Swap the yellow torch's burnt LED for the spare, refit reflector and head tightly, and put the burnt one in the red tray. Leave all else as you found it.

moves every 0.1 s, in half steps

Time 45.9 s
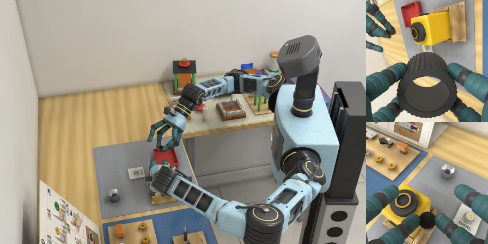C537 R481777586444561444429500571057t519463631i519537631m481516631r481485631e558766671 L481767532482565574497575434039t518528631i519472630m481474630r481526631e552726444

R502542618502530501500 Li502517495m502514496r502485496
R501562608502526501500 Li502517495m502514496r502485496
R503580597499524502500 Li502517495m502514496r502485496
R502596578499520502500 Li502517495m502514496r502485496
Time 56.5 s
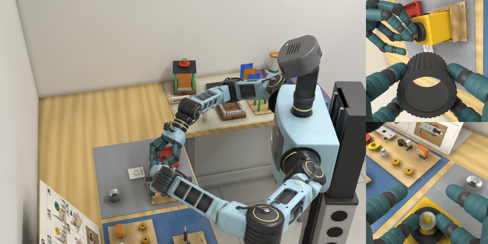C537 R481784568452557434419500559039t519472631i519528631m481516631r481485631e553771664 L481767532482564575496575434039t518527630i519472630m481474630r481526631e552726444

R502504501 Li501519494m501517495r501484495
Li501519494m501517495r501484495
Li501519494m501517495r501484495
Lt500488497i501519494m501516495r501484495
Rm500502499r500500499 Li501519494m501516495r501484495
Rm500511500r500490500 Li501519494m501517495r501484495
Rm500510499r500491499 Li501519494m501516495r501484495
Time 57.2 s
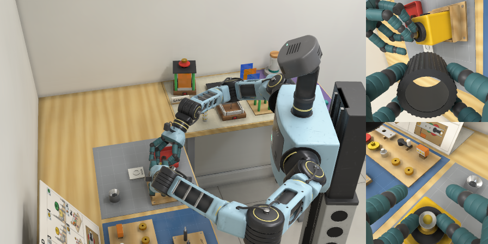C537 R481784568452557434419500559039t519472631i519528631m481519631r481483631e553772664 L481767532482564575497575434039t519527630i519472630m481474630r481526631e552726444

Rm500512500r500490499 Li501519494m501516495r501484495
Rm500507500r500491500 Li501519494m501516495r501484495
Rm500503501r500494501 Li501519494m501516495r501484495
Rr500498501 Li501519494m501516495r502484495
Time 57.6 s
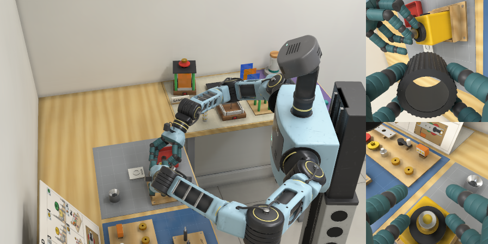C537 R481784568452557434419500559039t519472631i519528631m481529631r481472630e553772664 L481767532482564575496575434039t519527630i519472630m481474630r481526631e552726444

Rm500499500 Li501519494m501516495r502484495
Li501519494m502516495r502484495
Li502519494m502516495r502484495
Li502519494m502516495r502484495
Li502519494m502516495r502484495
Li502519494m502516495r502484495
Li502519494m502516495r502484495
R504498501t500495500i500505500m500504500r500496500 Li502519494m502516495r502484495
R508484507t500491500i500509500m500508500r500492500 Li502519494m502516495r502484495
R510468514m500508500r500492500 Li502519494m502516495r502484495
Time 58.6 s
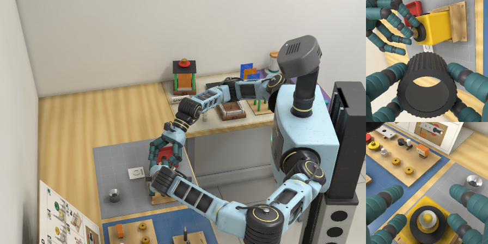C537 R482783569452557434419500559051t519466631i519533631m481533631r481467631e553771664 L481767532482564575497575434039t519527630i519473630m481474630r481526631e552726444

R497458516 Li502519494m502516495r502484495
R473460512500502500500 Li502519494m502516495r502484495
R432476502500504500500 Li502519494m502516495r502484495
R397494493500506500500 Li502519494m502516495r502484495
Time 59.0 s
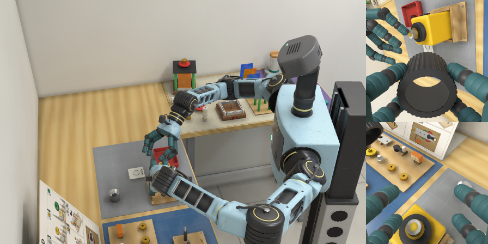C537 R475777570451558434420500560057t519463631i519536631m481536631r481464631e550769663 L481767532482564575496575434039t519527630i519473630m481474630r481526631e552726444

R373516485502506501500 Li502519494m502516495r502484496
R368536481502506501500 Li502519494m502516495r502484496
R374560479502506501500 Li502519494m502516495r502484495
R387580479502508501500 Li502519494m502516495r502483495
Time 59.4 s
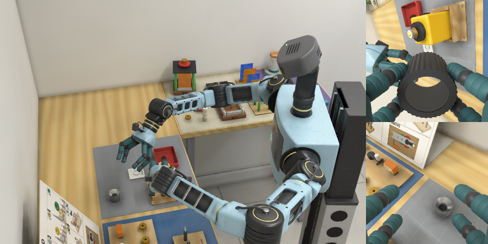C537 R452785567450559436421501562057t519463631i519536631m481537631r481463631e540769650 L481767532482564575497575434039t519527630i519473630m481474630r481526631e552726444

R408600479 Li502519494m502516495r502483495
R432610483501506503500 Li502519494m502516495r502483495
R458598487 Li502519494m502516495r502483495
R478576491 Li502519494m502516495r502483495
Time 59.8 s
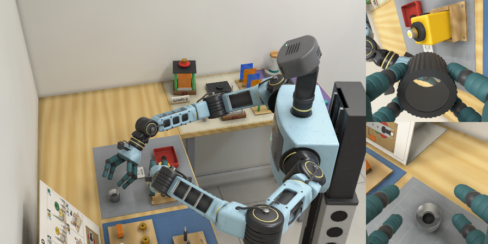C537 R441800564449559437423501563057t519463631i519536631m481537631r481463631e535771637 L481767532482564575497575434039t519527630i519473630m481474630r481526631e552726444

R493544496 Li502519494m502516495r502483495
Li502519494m502516495r502483495
Li502519494m502516495r502483495
Li502519494m502516495r502483495
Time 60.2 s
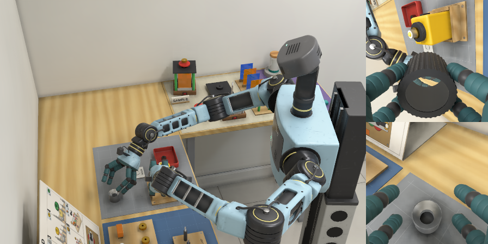C537 R440806563448559438423500564057t519463631i519536631m481537631r481463631e535773634 L481767532482564575497575434039t519527630i519473630m481474630r481526631e552726444

Li502519494m502516495r502483495
R502500501 Li502519494m502516495r502483495
R499506497 Li502519494m502516495r502483495
R497514495 Li502519494m502516495r502483495
R494524492 Li502519494m502516495r502483495
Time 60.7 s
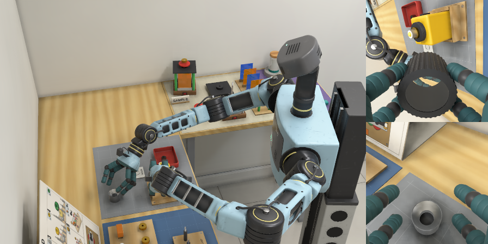C537 R439807563448559438423500564057t519463631i519536631m481537631r481463631e535773633 L481767532482564575497575434039t519527630i519473630m481474630r481526631e552726444

R493530489 Li502519494m502516495r502483495
R494526487 Li502519494m502516495r502483495
R496520492 Li502519494m502516495r502483495
R499510496 Li502519494m502516495r502483495
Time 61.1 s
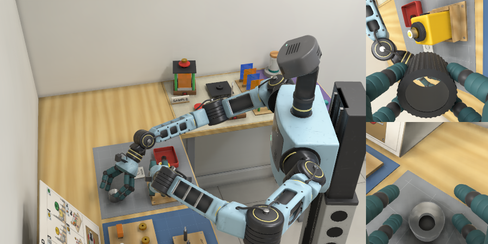C537 R437812560448559438423500564057t519463631i519536631m481537631r481463631e535774629 L481767532482564575497575434039t519527630i519473630m481474630r481526631e552726444

Li502519494m502516495r502483495
Li502519494m502516495r502483495
Li502519494m502516495r502483495
Li502519494m502516495r502483495
Li502519494m502516495r502483495
Li502519494m502516495r502483495
Li502519494m502516495r502483495
R504496501 Li502519494m502516495r502483495
Li502519494m502516495r502483495
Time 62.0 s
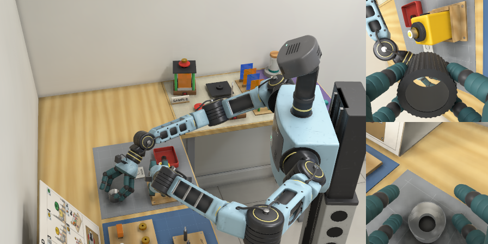C537 R437813560448559438423500564057t519463631i519536631m481537631r481463631e535774629 L481767532482564575497575434039t519527630i519473630m481474630r481526631e552726444

Li502519494m502516495r502483495
Li502519494m502516495r502483495
Li502519494m502516495r502483495
Li502519494m502516495r502483495
Rm500487500r500513500 Li502519494m502516495r502483495
Li502519494m502516495r502483495
Rm500481497r500519497 Li502519494m502516495r502483495
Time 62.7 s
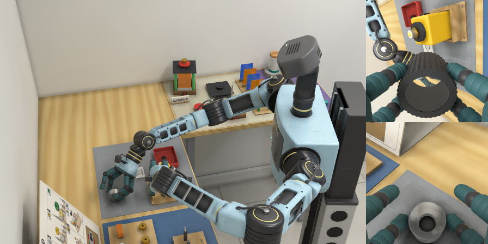C537 R437813560448559438423500564057t519463631i519536631m481527631r481473631e535774629 L481767532482564575497575434039t519527630i519473630m481474630r481526631e552726444

Rm500482495r500518495 Li502519494m502516495r502483495
Rm500482495r500518495 Li502519494m502516495r502483495
Rm500482495r500518495 Li502519494m502516495r502483495
Li502519494m502516495r502483495
Li502519494m502516495r502483495
Li502519494m502516495r502483495
Li502519494m502516495r502483495
Li502519494m502516495r502483495
Li502519494m502516495r502483495
Li502519494m502516495r502483495
Li502519494m502516495r502483495
R503490503 Li502519494m502516495r502483495
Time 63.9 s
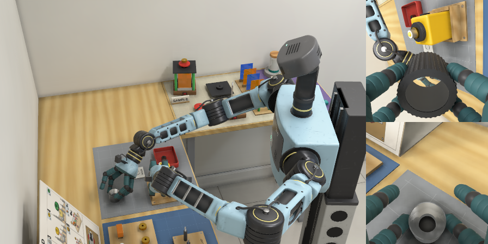C537 R437813560448559438423500564057t519463631i519536631m481525631r481475631e535774629 L481767532482564575497575434039t519527630i519473630m481474630r481526631e552726444

R503474503 Li502519494m502516495r502483495
R508446502 Li502519494m502516495r502483495
R514414502 Li502519494m502516495r502483495
R525390506e497476537 Li502519494m502516495r502483495
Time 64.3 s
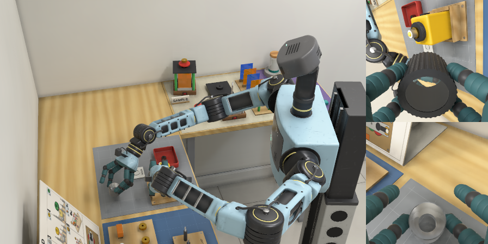C537 R439802560448559438423500564057t519463631i519536631m481526631r481475631e534772632 L481767532482564575497575435039t519527630i519473630m481474630r481526631e552726444

R541374509500498500500 Li502519494m502516495r502483495
R559374512 Li502519494m502516495r503483495
R579380515500496500500 Li502519494m502516495r503483495
R597396518500494500500 Li502519494m502516495r503483495
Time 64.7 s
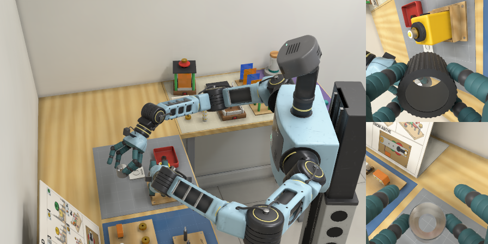C537 R449781562448559438423499564057t519463631i519536631m481526631r481475631e535767642 L481767532482564575496576435039t519527630i519473630m481474630r481526631e552726444

R615414520498492499500 Li502519494m502516495r503483495
R625436523 Li502519494m503516495r503483495
R633458523499492497500 Li503519494m503516495r503483495
R623482522501492498500 Li503519494m503516495r503483495
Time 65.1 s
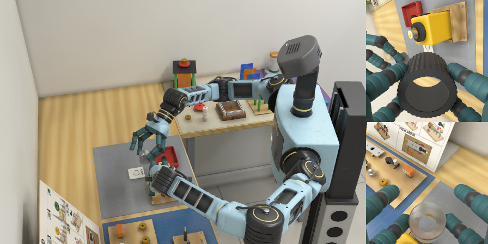C537 R467771566449558436421499562057t519463631i519536631m481526631r481475631e542766656 L481767532482564575496576435039t519527630i519473630m481474630r481526631e552726444

R600508517 Li503519494m503516495r503483495
R568526511 Li503519494m503516495r503483495
R536536505 Li503519494m503516495r503483495
R516534501 Li503519494m503516495r503483495
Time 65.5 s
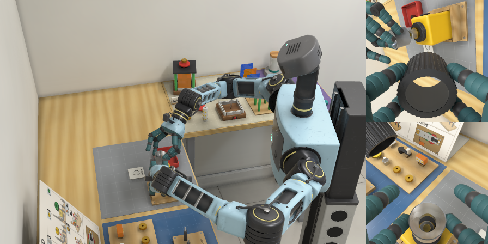C537 R481774568451558435420499560057t519463631i519536631m481526631r481475631e549767663 L481767532482564575496575434039t519527630i519473630m481474630r481526631e552726444

R504528501 Li503519494m503516495r503483495
R502520501 Li503519494m503516495r503483495
R502510501500498500500 Li503519494m503516495r503483495
Li503519494m503516495r503483495
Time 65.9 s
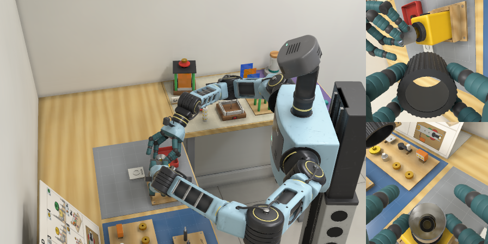C537 R481778568452559435420500559057t519463631i519536631m481526631r481475631e551768663 L481767532482564575497575434039t519527630i519473630m481474630r481526631e552726444

Li503519494m503516495r503483495
Li503519494m503516495r503483495
Li503519494m503516495r503483495
Li503519494m503516495r503483495
Li503519494m503516495r503483495
Li503519494m503516495r503483495
R503502499 Li503519494m503516495r503483495
R503506499 Li503519494m503516495r503483495
R502510501 Lt499488497i503519494m503516495r503483495
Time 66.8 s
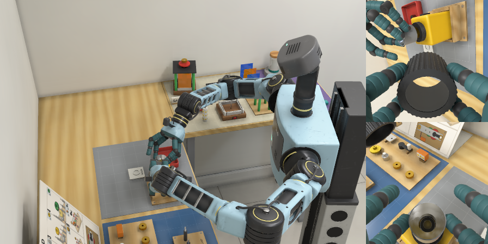C537 R481778568452559435419500559057t519463631i519536631m481526631r481475631e551769663 L481767532482564575497575434039t519527630i519473630m481474630r481526631e552726444

R502510501 Li503519494m503516495r503483495
R502512501 Li503519494m503516495r503483495
R502510501 Li503519494m503516495r503483495
R502510501 Li503519494m503516495r503483495
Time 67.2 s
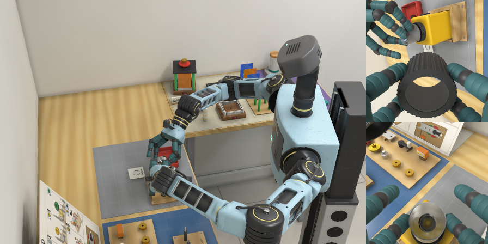C537 R481781568452559435419500559057t519463631i519536631m481526631r481475631e551769663 L481767532482564575497575434039t519527630i519473630m481474630r481526631e552726444

Li503519494m503516495r503483495
Li503519494m503516495r503483495
Li503519494m503516495r503483495
Li503519494m503516495r503483495
Li503519494m503516495r503483495
Rm500500499r500500499 Li503519494m503516495r503483495
Rm500515500r500485500 Li503519494m503516495r503483495
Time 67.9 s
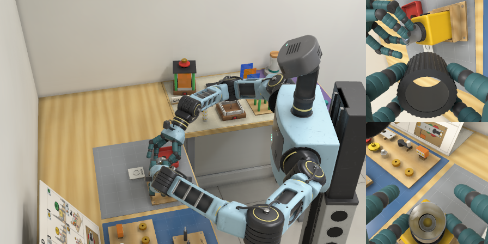C537 R481781568452559435419500559057t519463631i519536631m481526631r481474631e551770663 L481767532482564575497575434039t519527630i519473630m481474630r481526631e552726444

Rm500516500r500484500 Li503519494m503516495r503483495
Rm500516500r500484500 Li503519494m503516495r503483495
Rm500504500r500496500 Li503519494m503516495r503483495
Rm500497500r500503500 Li503519494m503516495r503483495
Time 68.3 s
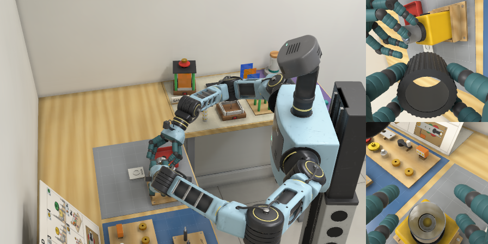C537 R481781568452559435419500559057t519463631i519536631m481541631r481459631e551770663 L481767532482564575497575434039t519527630i519473630m481474630r481526631e552726444

Rm500495500r500505500 Li503519494m503516495r503483495
Rm500496500r500504500 Li503519494m503516495r503483495
Li503519494m503516495r503483495
Li503519494m503516495r503483495
Rm500499500 Li503519494m503516495r503483495
Li503519494m503516495r503483495
Li503519494m503516495r503483495
Li503519494m503516495r503483495
R504498501 Li503519494m503516495r503483495
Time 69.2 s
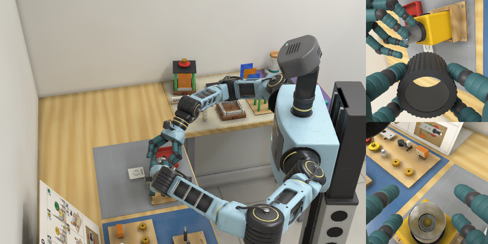C537 R481781568452559435419500559057t519463631i519536631m481536631r481464631e551770663 L481767532482564575497575434039t519527630i519473630m481474630r481526631e552726444

R508482509 L502498507i503519494m503516495r503483495
R515464518 L504496514498500499500i503519494m503516495r503483495
R524442529499498497500 L505492525496498499500i503519494m503516495r503483495
R533432540498498493500 L506488535493498496500i503519494m503516495r503483495
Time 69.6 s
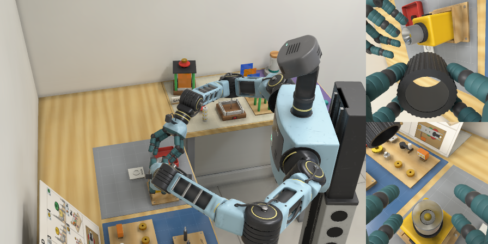C537 R484775571453559434419501559057t519463631i519536631m481536631r481464631e552767666 L481766534482565574497575433039t519527630i519473630m481474630r481526631e551725445

R549436558496494486500 L504486545487496494500i503519494m503516495r503483495
R564450575496490480500 L504484554482496492500i503519494m503516495r503483495
R578474590496486473500 L505482563476494490500i503519494m503516495r503483495
R586496599495486471500 L506482567470494488500i503519494m503516495r503483495
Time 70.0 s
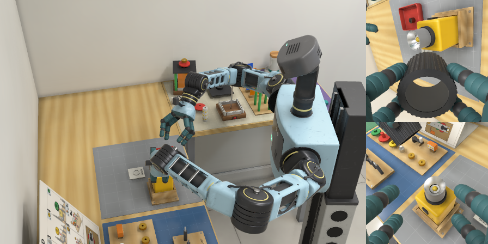C537 R495767584463562431417512554057t519463631i519537631m481536631r481464631e561760675 L481764544484574565503566425039t519527630i519473630m481474630r481526631e545718452

R587514597493488475500 L505484569463490484500i503519494m503516495r503483495
R583522589496490480500 L505486571457488482500i503519494m503516495r503483495
R568520570498492487500 L505490571451486482500t499487497i503521494m503518495r503482495
R549516551499494491500 L505494571447486481500i503521494m503518495r503482495
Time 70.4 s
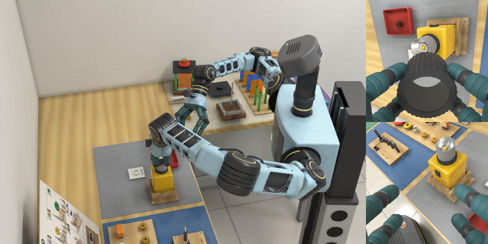C537 R508771599474564428416522550057t519463631i519537631m481536631r481464631e581749685 L482762556490590542515543411039t518527630i519473630m481474630r481526631e538706471

R529510528 L503504570445484482500t499485496i503524492m503520493r503479493
L502512568445484482500t500483495i503526491m503523492r503477492
L504526560450486486500t500482495i503527490m503524491r503476492
L505538550457488490500i503527490m503524491r503476492
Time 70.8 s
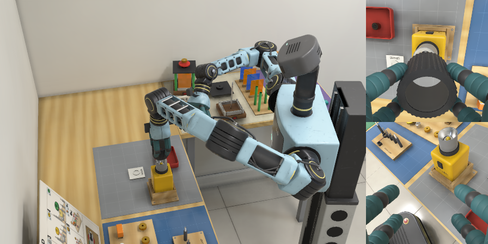C537 R511772602476564427416524549057t519463631i519537631m481536631r481464631e586743686 L482765567498599510527511404038t519527630i519473630m481475630r481525631e532702499

L505544531470492495500t499483495i503527490m503523491r503476492
R503498497 L504542514t499484495i503526490m503523492r503477492
L503528503494498500500t499486497i503523493m503520494r503480494
Lt499490498i503518495m503514496r503486496
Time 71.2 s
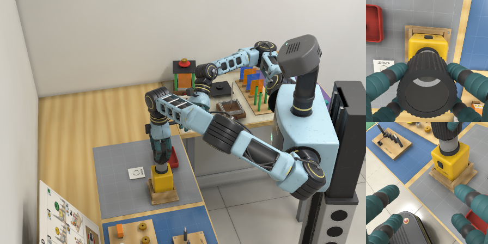C537 R511772602476564427416523549057t519463631i519537631m481536631r481464631e586743686 L482772570500600500529500404038t519527631i519473630m481474630r481526631e531706511

Lt499489498i503518495m503514496r503486496
Li503517495m503514496r503486496
L503498499502500501500t499488497i503518495m503515496r503485496
Li503518495m503515496r503484496
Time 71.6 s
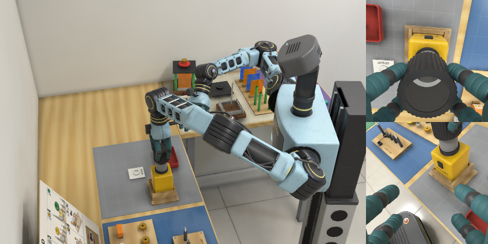C537 R511772602476564427416524549057t519463631i519537631m481536631r481464631e586743686 L483772570500600500530500404039t518528631i519473630m481474630r481526631e531706511

Li503518495m503515496r503485496
L503500497i503518495m503515496r503485496
Li503518495m503515496r503485496
Li503518495m503515496r503484496
R503500497 Li503518495m503515496r503484496
Li503518495m503515496r503485496
Li503518495m503515496r503485496
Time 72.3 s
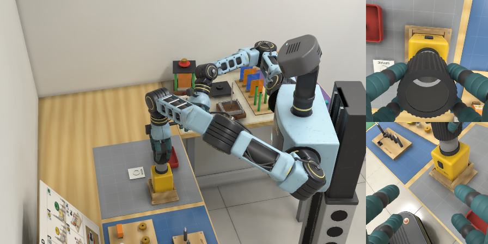C537 R511772602476564427416524549057t519463631i519537631m481536631r481464631e586743686 L483772570500600500530500404039t518528631i519473630m481474630r481526631e531706510

Li503518495m503515496r503485496
Li503518495m503515496r503485496
Li503518495m503515496r503485496
L503502497i503518495m503515496r503485496
L501508496i503518495m503515496r503485496
L501520496i503518495m503515496r503485496
L501532496i503518495m503515496r503485496
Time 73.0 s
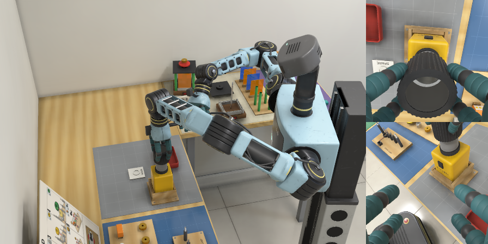C537 R511772602476564427416524549057t519463631i519537631m481536631r481464631e586743686 L483773570500600500530500404039t518528631i519473630m481474630r481526631e531707510

L503538499i503518495m503515496r503485496
L503538499i503518495m503515496r503485496
L503532499i503518495m503515496r503485496
L503528497i503518495m503515496r503485496e498508508
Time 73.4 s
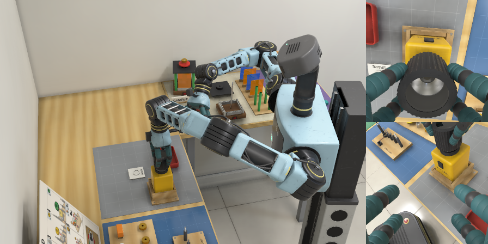C537 R511772602476564427416524549057t519463631i519537631m481536631r481464631e586743686 L482781570500600500530500404039t518528631i519473630m481474630r481526631e529709511

L503520497i503518495m503515496r503485496
L503514497i503518495m503515496r503485496
L501510498500520500500t500487497i503519494m503516495r503483495
L501510498500564500500t500486496i503522493m503519494r503481494
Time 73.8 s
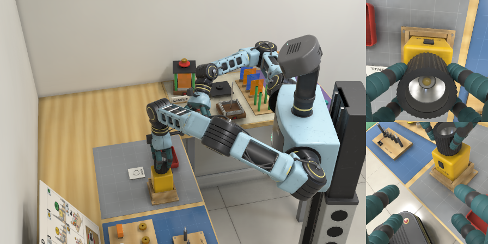C537 R511772602476564427416523549057t519463631i519537631m481536631r481464631e586743686 L483783570499600500527500404039t518527631i519472630m481474630r481526631e529709511

L499508497501606498500t500484495i502525491m502521492r503478493
R499500497 L501504498501630498500t499483495i502526491m502523492r503477492
L505500497501636498500i502526490m502523492r503477492
L505500497500638500500i502526490m502523492r503477492
